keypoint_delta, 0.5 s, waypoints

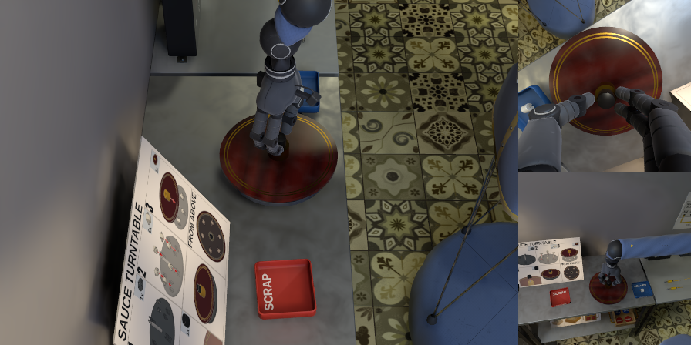R 30 1319 1203, 0 100 0, -54 0 -84, 34, tips 0 -29 176, 15 28 178, -15 28 178. Base. Camera 1422, -1 77 64, 100 1 0

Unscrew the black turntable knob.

R501500499504499476496499522t500505500i500490500m500496501 B500500500
